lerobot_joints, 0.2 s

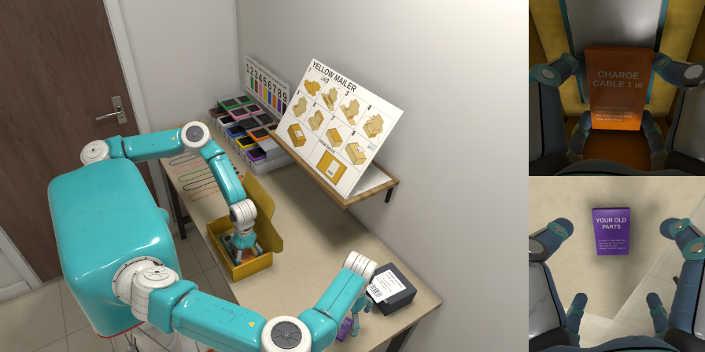R joints 71 77 -75 85 -84 79 -45, 494 -455 956, 1 1 -100, -39 -92 -1, 105, tips 0 -59 123, 59 0 123, 0 59 123, -59 0 123. L joints 104 7 -104 82 -73 59 131, 367 -79 882, -2 -1 -100, 74 67 -2, 80, tips 0 47 123, 42 0 123, 0 -45 123, -44 0 123. Torso joints 462. Base. Camera 35 -767 1900, 39 65 -65, 86 -52 0
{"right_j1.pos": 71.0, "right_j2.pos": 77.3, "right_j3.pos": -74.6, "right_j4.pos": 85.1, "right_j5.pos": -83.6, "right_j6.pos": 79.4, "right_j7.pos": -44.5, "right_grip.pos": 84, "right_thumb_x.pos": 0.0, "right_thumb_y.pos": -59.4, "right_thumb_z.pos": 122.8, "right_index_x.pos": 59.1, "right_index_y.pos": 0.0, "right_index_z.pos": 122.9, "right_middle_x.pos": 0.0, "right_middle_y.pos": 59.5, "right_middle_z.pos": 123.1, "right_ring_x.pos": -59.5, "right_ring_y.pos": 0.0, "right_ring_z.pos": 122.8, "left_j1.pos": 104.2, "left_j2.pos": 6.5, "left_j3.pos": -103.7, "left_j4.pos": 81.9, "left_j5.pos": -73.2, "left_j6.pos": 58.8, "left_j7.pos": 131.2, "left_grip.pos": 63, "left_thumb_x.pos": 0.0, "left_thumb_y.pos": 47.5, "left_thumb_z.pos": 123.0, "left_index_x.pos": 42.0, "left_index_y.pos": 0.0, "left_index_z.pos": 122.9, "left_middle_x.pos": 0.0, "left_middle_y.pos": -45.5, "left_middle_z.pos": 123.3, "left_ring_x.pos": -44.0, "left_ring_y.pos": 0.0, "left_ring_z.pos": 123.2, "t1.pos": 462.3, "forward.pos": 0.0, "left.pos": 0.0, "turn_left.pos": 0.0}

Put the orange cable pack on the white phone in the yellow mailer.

{"right_j1.pos": 71.0, "right_j2.pos": 77.3, "right_j3.pos": -74.6, "right_j4.pos": 85.1, "right_j5.pos": -83.6, "right_j6.pos": 79.4, "right_j7.pos": -44.5, "right_grip.pos": 83, "right_thumb_x.pos": 0.0, "right_thumb_y.pos": -58.7, "right_thumb_z.pos": 123.3, "right_index_x.pos": 59.6, "right_index_y.pos": 0.0, "right_index_z.pos": 122.7, "right_middle_x.pos": 0.0, "right_middle_y.pos": 59.5, "right_middle_z.pos": 122.7, "right_ring_x.pos": -59.9, "right_ring_y.pos": 0.0, "right_ring_z.pos": 122.7, "left_j1.pos": 104.2, "left_j2.pos": 6.6, "left_j3.pos": -103.7, "left_j4.pos": 82.1, "left_j5.pos": -73.3, "left_j6.pos": 58.6, "left_j7.pos": 131.3, "left_grip.pos": 64, "left_thumb_x.pos": 0.0, "left_thumb_y.pos": 49.0, "left_thumb_z.pos": 122.9, "left_index_x.pos": 43.6, "left_index_y.pos": 0.0, "left_index_z.pos": 122.9, "left_middle_x.pos": 0.0, "left_middle_y.pos": -47.0, "left_middle_z.pos": 123.3, "left_ring_x.pos": -45.5, "left_ring_y.pos": 0.0, "left_ring_z.pos": 123.2, "t1.pos": 462.3, "forward.pos": -0.1, "left.pos": 0.0, "turn_left.pos": 0.0}
